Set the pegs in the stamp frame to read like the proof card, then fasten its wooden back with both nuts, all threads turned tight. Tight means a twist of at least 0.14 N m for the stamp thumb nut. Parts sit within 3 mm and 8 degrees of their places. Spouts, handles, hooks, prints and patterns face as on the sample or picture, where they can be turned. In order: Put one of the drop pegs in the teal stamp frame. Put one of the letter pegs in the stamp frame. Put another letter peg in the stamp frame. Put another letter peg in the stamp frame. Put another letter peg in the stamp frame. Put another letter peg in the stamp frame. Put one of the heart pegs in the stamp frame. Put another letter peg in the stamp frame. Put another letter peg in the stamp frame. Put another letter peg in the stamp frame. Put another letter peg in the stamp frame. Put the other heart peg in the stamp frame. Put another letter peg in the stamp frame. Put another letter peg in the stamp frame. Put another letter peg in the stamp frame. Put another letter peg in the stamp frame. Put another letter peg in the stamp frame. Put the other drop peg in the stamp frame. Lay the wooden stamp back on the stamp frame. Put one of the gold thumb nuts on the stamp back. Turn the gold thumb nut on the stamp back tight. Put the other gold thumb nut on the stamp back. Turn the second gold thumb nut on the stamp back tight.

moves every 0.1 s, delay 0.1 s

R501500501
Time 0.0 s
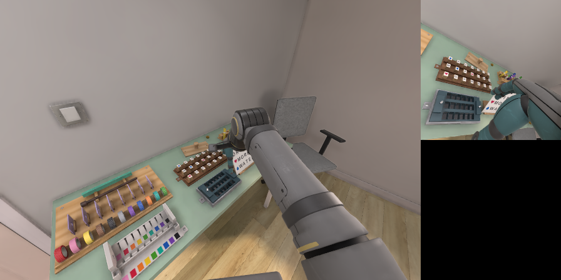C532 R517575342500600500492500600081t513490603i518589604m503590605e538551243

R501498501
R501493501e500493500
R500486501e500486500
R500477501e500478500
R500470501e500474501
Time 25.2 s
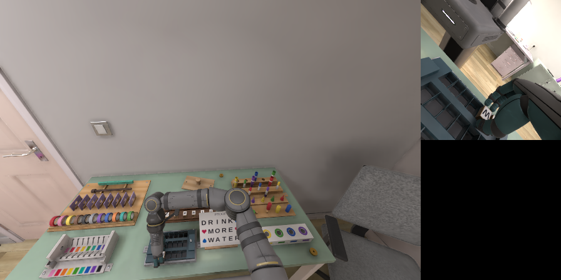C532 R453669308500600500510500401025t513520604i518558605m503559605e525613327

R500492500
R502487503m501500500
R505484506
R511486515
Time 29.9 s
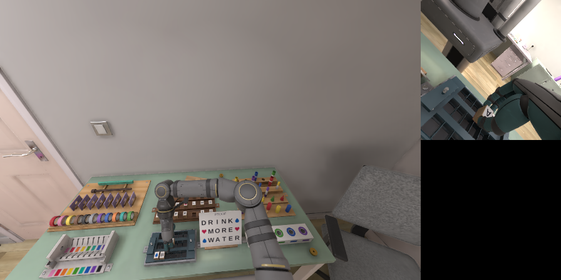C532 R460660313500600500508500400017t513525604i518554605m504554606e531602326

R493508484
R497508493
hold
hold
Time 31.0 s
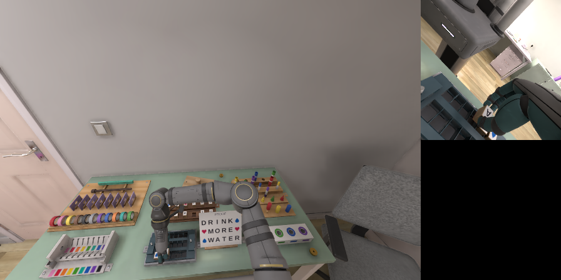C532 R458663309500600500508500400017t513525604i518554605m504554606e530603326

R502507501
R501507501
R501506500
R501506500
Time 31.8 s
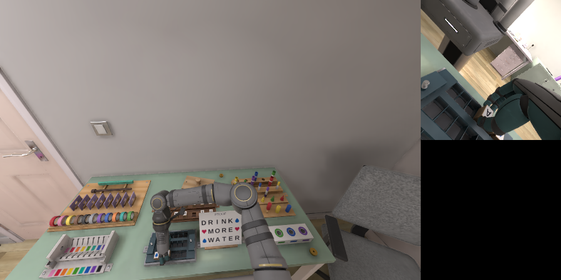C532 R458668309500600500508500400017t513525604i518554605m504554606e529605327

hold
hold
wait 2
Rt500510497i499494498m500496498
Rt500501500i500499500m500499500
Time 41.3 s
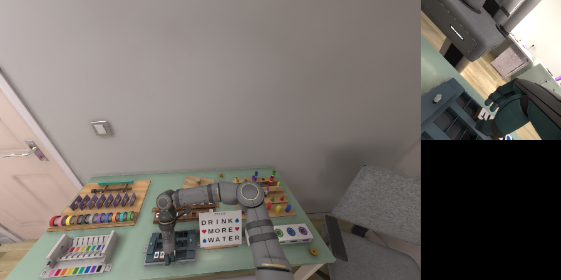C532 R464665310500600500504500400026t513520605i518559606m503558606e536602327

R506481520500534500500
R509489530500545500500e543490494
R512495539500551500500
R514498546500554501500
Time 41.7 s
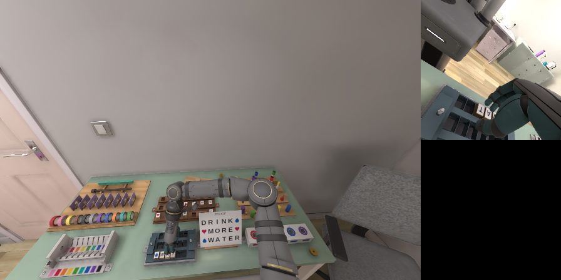C532 R465660316500600500470500405026t513520605i518559606m503558606e543598326

R516499549500555501500
R518499550500555501500
R520499550500555500500
R522499550500554500500
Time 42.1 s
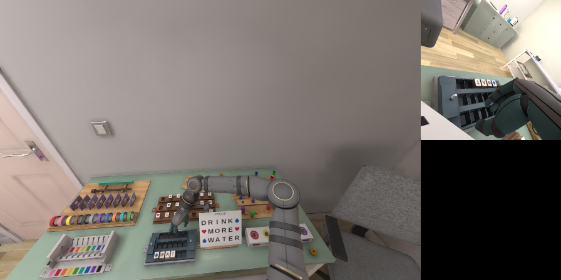C532 R470660331500600500422500438026t513520605i518559606m503558606e557595321

R523500550500554500500
R524500549500554501500
R525500549500555501500
R527499548500555500500
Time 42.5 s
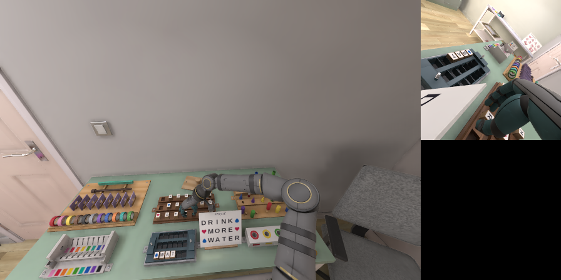C532 R477660347500600500400500493026t513520605i518559606m503558606e565586314

R528500547500555500500
R529500546501554500500
R530500545501555500500
R530499543501554500500
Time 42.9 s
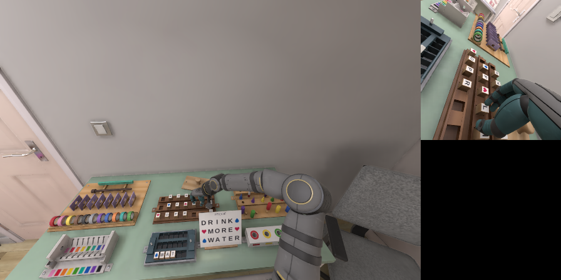C532 R485661361500600499413501550026t513520605i518559606m503558606e559573307

R530498541501554500500
R528498537501551500500e426481481
R523501531501548500500e426491484
R518506524501543500500e430501488
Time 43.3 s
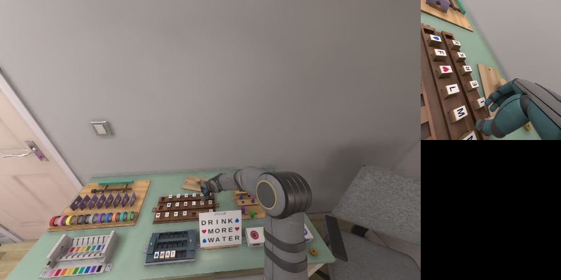C532 R495661374500600498455501589026t513520605i518559606m503558606e539563301

R512513517502534499500e438509493
R508520511502523499500e448514498
R505521506501513498500
R503518503
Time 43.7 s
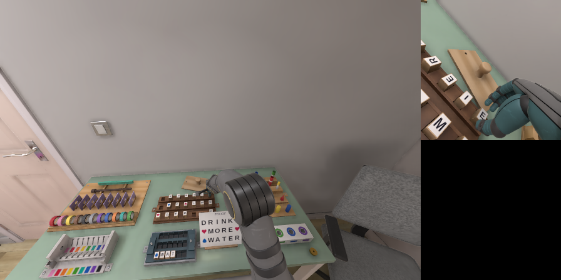C532 R499665379499600500489500599026t513520605i518559606m503558606e520564298

R501511501
R501506500
hold
hold
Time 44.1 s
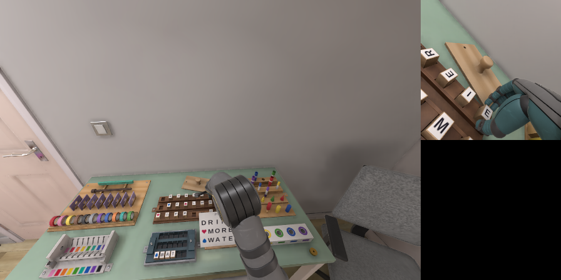C532 R499669379500600500493500600026t513520605i518559606m503558606e514567299

hold
hold
hold
R500500500
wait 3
Rt500503500i500496500m501496500
Rt500506500i500494500m501494500
Ri500494500m500494500
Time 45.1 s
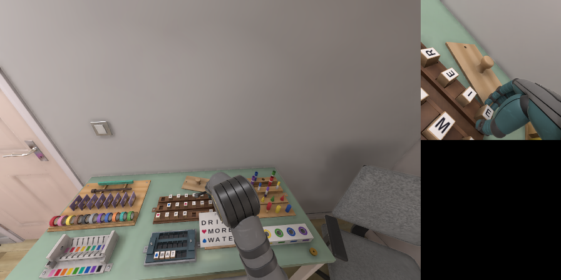C532 R499669379500600500493500600025t513520605i518558606m503558606e514567299

Rt500505500i500494500m500494500
Rt500504499i500496499m500498499
Rt501512496i499492497m500496497
Rt502519493i499489495m500494496
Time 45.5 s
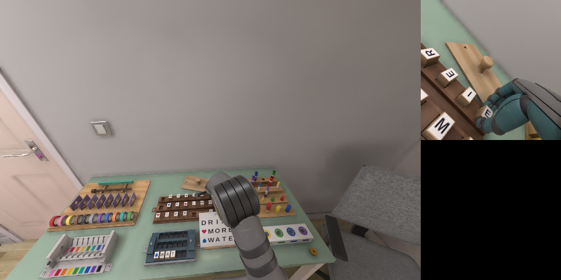C532 R499669379500600500493500600018t513523605i518554606m504554606e514567299

Rt502520493i499488495
Ri500487496m500493498
R501494500
R500486500
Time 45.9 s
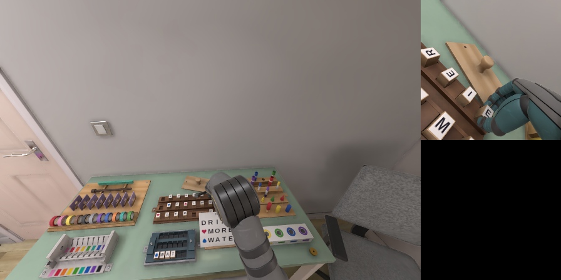C532 R499669379500600500493500600017t513524604i518554605m503554605e514567299

R498473497
R494463491
R485458479
R476461466
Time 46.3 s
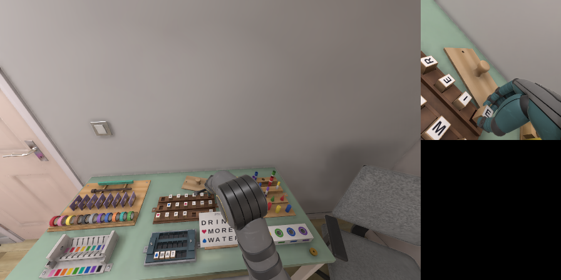C532 R498663379500600500493500600017t513524604i519553606m503554606e517563296

R467472452
R462483443500500500500
R462492436
R463497433
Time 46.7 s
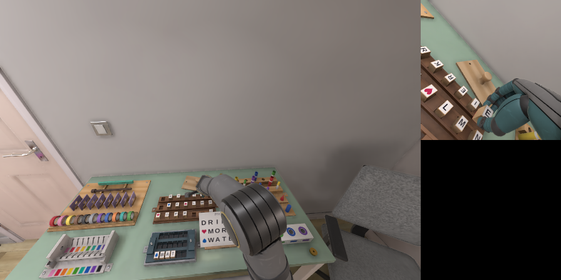C532 R488653364500600500492500600017t513524604i519553606m503554606e517556280

R466499431
R468501429
R471502428
R474504427
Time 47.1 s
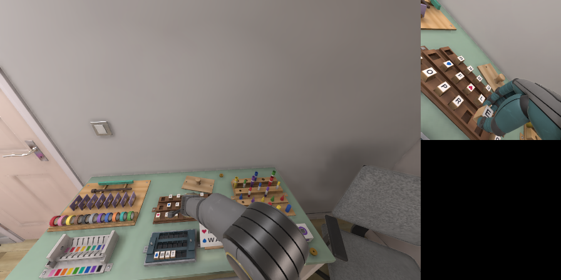C532 R478652345500600500493500600017t513524604i519553606m503554606e519554272

R478509428
R482515431
R487521443
R492524456
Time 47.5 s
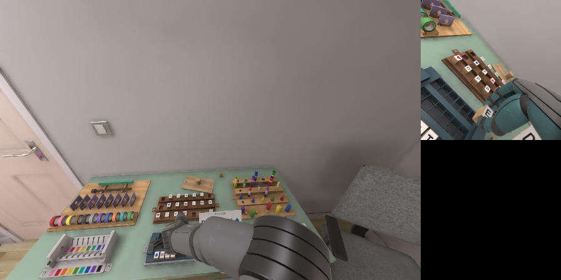C532 R470655319500600501493499600017t513524604i519553606m503554606e522552266

R496522474
R498517487
R500511496
hold
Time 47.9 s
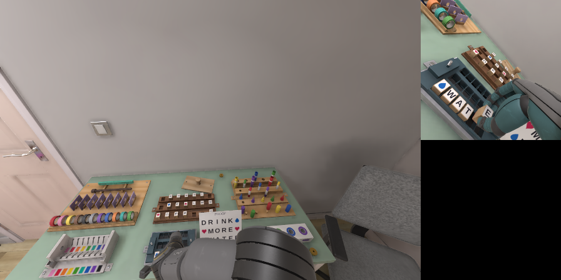C532 R468661310500600501493499600017t513524604i519553606m503554606e518553265

hold
R501500501
hold
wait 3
R500499501
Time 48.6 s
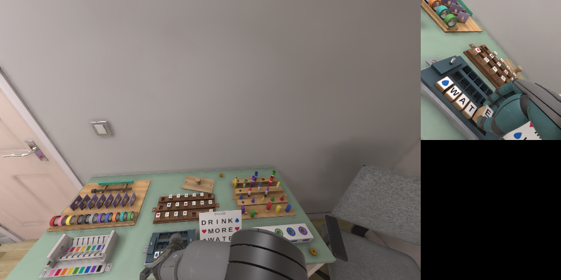C532 R468663310500600500493500600017t513524604i519553606m503554606e516554264

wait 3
R502502502500498500500
R503505503500496500500
R503507502
R502507502
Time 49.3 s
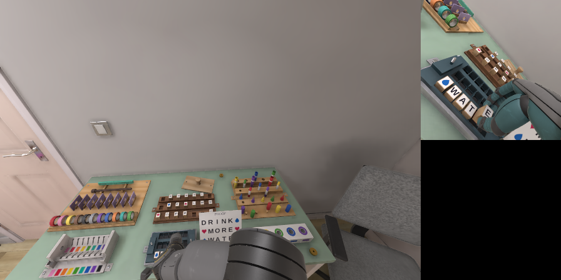C532 R468664311500600500490500600017t513524604i519553606m503554606e516554264

R501506501
R501505501
R501506500
R501508500
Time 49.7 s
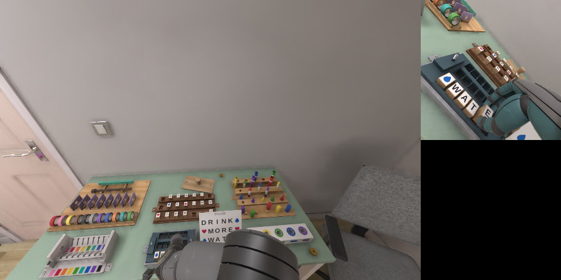C532 R468666311500600500489500599017t513524604i519553606m503553606e514555264

R501508500
R501506501
R501503501
hold
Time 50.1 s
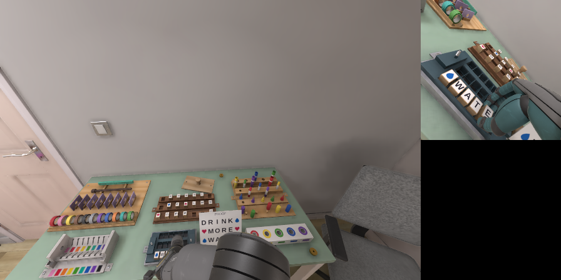C532 R468668311500600500489500599017t513524604i519553606m503553606e512556264

hold
hold
Rt500510498i499493498m501496499
Rt501500500i500499500m500499500
Rt500499500i500501500m500501500
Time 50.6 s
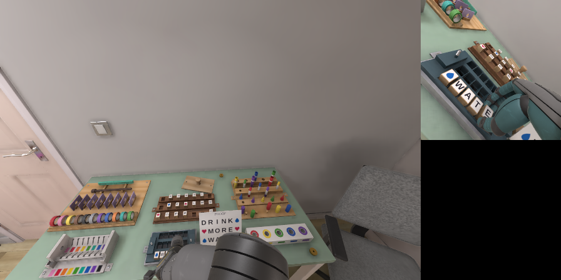C532 R468668311500600500489500599017t513524604i518553606m503554606e512556264

Rt500499500i500502500m499502500
Rt500499500i500502500m500503500
Rt500498500i500503500m500503500
Rt500497500i500503500m500503500
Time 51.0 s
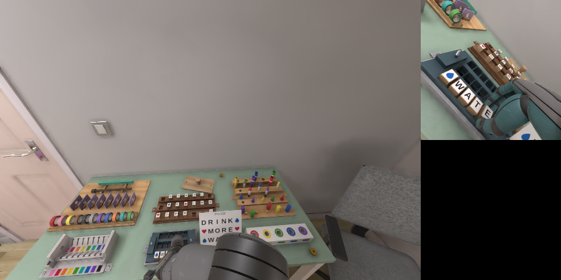C532 R468668311500600500489500599022t513521605i518556606m503556606e512556264

Rt500498500i500503500m500503500
hold
hold
R500497501
R501492501
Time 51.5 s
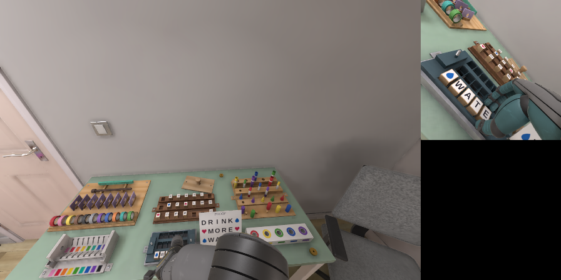C532 R468668311500600500489500599027t513519605i518559606m503559606e512556264

R501488503t500501500i499500500
R501485508
R501487519
R500491533
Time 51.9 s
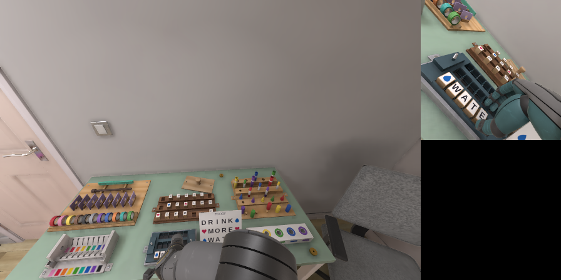C532 R468666311500600500489500599027t513520605i518559606m503559606e514555265

R501496548500501500500
R501499560
R501500567500502501500
R501499570500502501500
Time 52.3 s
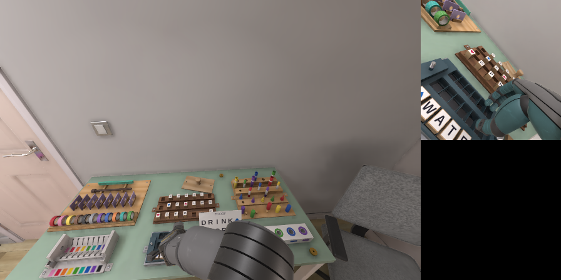C532 R468664324500600500490500599027t513520605i517559606m503559606e513555268

R501500566
R501501558
R501505544501501500500
R501511528
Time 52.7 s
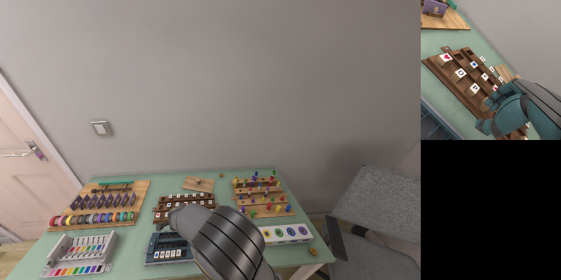C532 R468664346500600499491501600026t513520605i517559606m503560606e506561278

R501515515
R500515507
R500511503
hold
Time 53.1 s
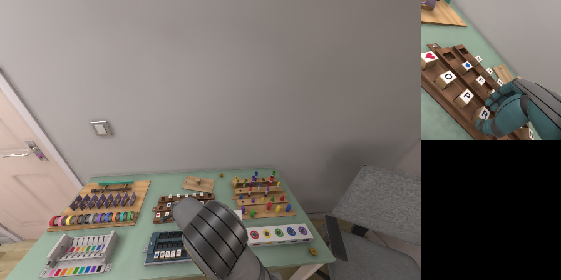C532 R468668351500600500492500600026t513520605i517559606m503560606e502564280

hold
hold
hold
Rt500506500i500493500m500493500
hold
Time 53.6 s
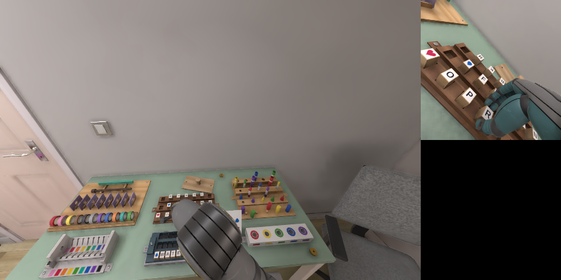C532 R468669352500600500492500600026t513520605i517559606m503560606e500565280

Ri500493499m500493499
Rt500502499i500497499m500498499
Rt500510497i500493498m501497498
Rt501518495i500490497m501495498
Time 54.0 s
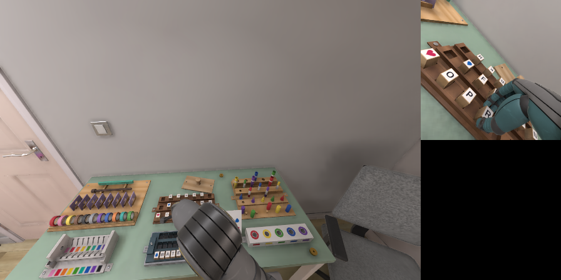C532 R468669352500600500492500600019t513522605i518554606m503554606e500565280

Rt502521493i499487496m500493498
Rm500493497
R501496500t502520493i499486495
R501490500
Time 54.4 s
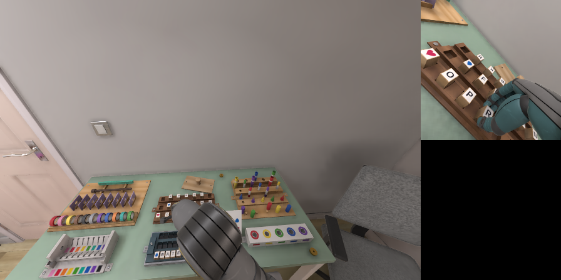C532 R468669351500600500492500600017t513524604i517554606m503554606e501565280

R502482498
R502474494
R503473482
R505479466
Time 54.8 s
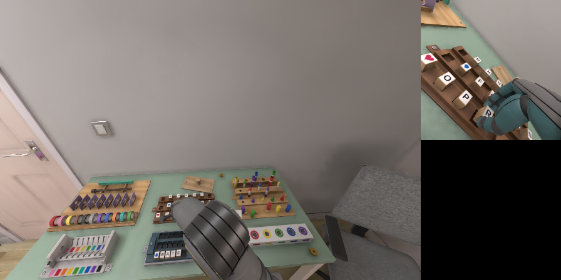C532 R468664350500600501492499600016t513524605i517553606m503554605e506561279

R507488449
R509495436
R511498429
R511499426
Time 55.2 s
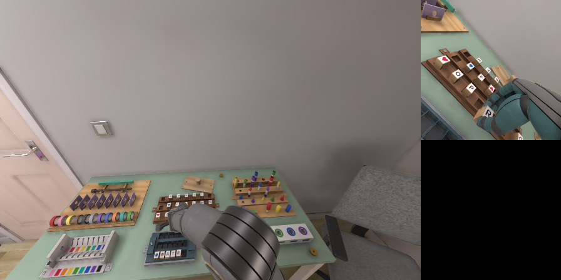C532 R470660338500600501492499600016t513524605i517553606m503554605e512556272

R510501433
R508503446
R506506464
R504509480
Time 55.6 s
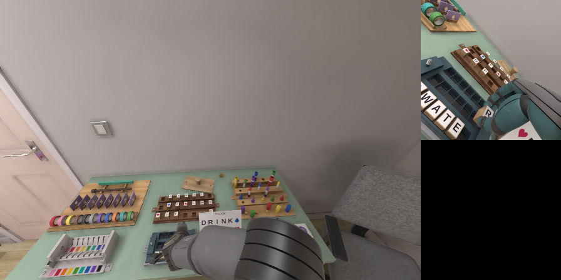C532 R473660315500600501492499600016t513524605i517553606m503554605e522552266

R502509491499500500500
hold
hold
hold
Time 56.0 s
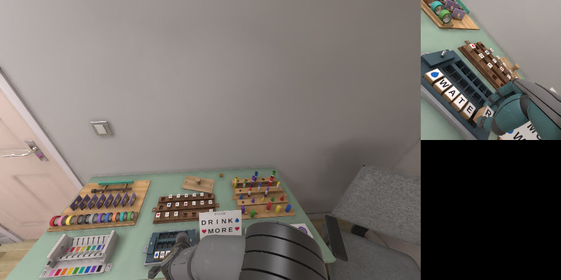C532 R473662311500600500492500600016t513524605i517553606m503554605e521553266

hold
R500503501500499500500
R499506501500498500500
R499507501
R500507502500498500500
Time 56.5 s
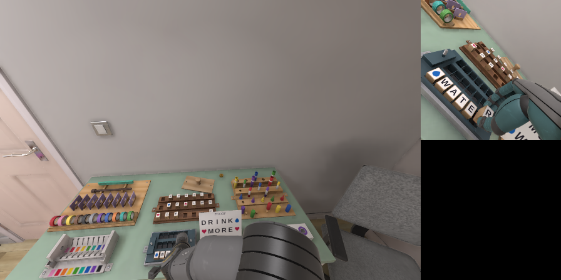C532 R473663311500600500491500600016t513524605i517553606m503554605e520553266

R500506501
R501506501
R501507501
R501508501
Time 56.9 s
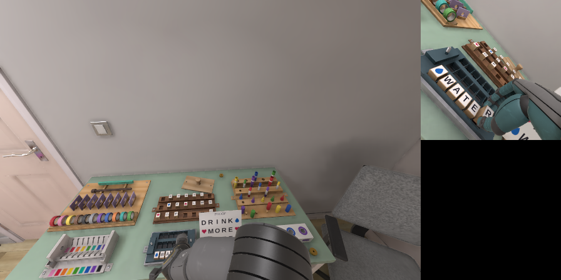C532 R473666311500600500490500599016t513524605i517553606m503554605e517554266

R501507501
R501506501
hold
hold
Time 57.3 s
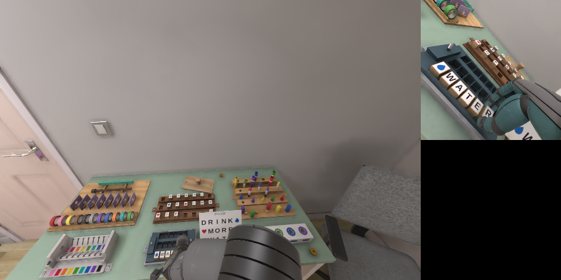C532 R473668311500600500490500599016t513524605i517553606m503554605e515555266

hold
hold
Rt501510497i500493498m500497499
Rt499500500i500499500m500499500
Rt500499500i500501500m500501500
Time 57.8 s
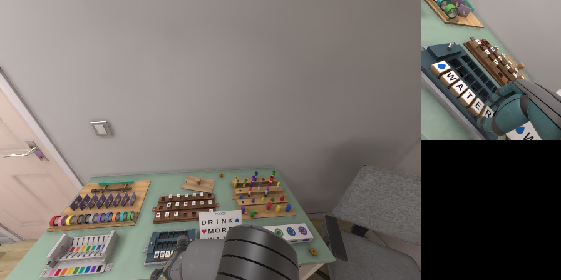C532 R473668311500600500490500599018t513523605i517553606m503554605e515555266

Rt500499500i500502500m500502500
Rt500499500i500503500m500503500
Rt500498500i500503500m500503500
Rt500497500i500503500m500503500
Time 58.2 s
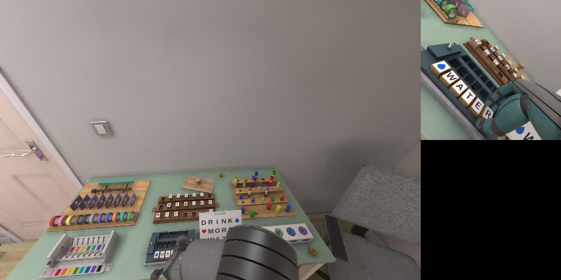C532 R473668311500600500490500599023t513521605i517557606m503557606e515555266

Rt500498500i500503500
hold
hold
R500497500
R500492500
